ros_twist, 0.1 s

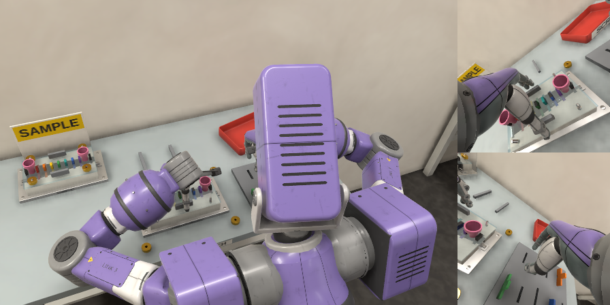R 499 -109 114, 0 0 -100, 100 0 0, 22, tips 15 21 125, 15 73 126, 6 43 74, -10 41 66. L 498 110 70, 0 0 -100, -100 0 0, 96, tips 16 13 123, 24 -106 124, 6 -107 125, -10 -40 66. Camera -231 289 953, 65 -29 -70, -37 -93 4

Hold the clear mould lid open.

right_twist: {linear: {x: 0.000, y: 0.000, z: 0.000}, angular: {x: 0.00, y: 0.00, z: 0.00}}
right_gripper: {position: 0.022}
right_thumb: {thumb_x: 0.000, thumb_y: 0.000, thumb_z: 0.000}
right_index: {index_x: 0.000, index_y: 0.000, index_z: 0.000}
right_middle: {middle_x: 0.000, middle_y: 0.000, middle_z: 0.000}
right_ring: {ring_x: 0.000, ring_y: 0.000, ring_z: 0.000}
left_twist: {linear: {x: 0.000, y: 0.000, z: 0.000}, angular: {x: 0.00, y: 0.00, z: 0.00}}
left_gripper: {position: 0.096}
left_thumb: {thumb_x: 0.000, thumb_y: 0.000, thumb_z: 0.000}
left_index: {index_x: 0.000, index_y: 0.000, index_z: 0.000}
left_middle: {middle_x: 0.000, middle_y: 0.000, middle_z: 0.000}
left_ring: {ring_x: 0.000, ring_y: 0.000, ring_z: 0.000}
